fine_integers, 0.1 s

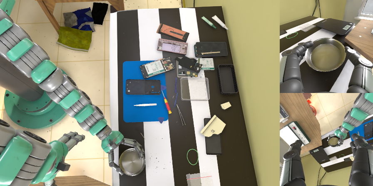R 669 -410 1028, 0 0 -100, 21 98 0, 126, tips 0 -75 146, 12 74 147, -12 74 147. L 837 -385 756, 74 -56 -36, -63 -77 -10, 87, tips 0 55 146, 12 -42 147, -12 -58 146. Camera 874 -383 1651, -5 31 -95, 99 16 0
66895,-41040,102766,-3283,-31238,-6,12610,0,-7488,14559,1151,7362,14675,-1152,7362,14675,83699,-38467,75581,21995,-8741,15642,8731,0,5462,14587,1151,-4191,14717,-1152,-5768,14625

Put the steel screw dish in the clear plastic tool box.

66896,-41036,102764,-3282,-31240,-2,12610,0,-7487,14559,1151,7360,14675,-1152,7360,14675,83746,-38451,76847,22006,-8745,15630,7542,0,5311,14588,1152,-4704,14703,-1152,-4816,14725
